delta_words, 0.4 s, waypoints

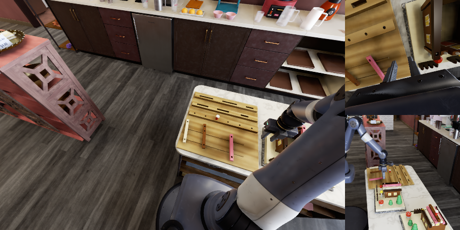R 474 627 298, 1 100 0, 95 -1 -32, 32. Base. Camera 752, 0 82 57, 100 0 0

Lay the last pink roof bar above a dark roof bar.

R left 144 down 60 near 8 ccw 6 B500500500
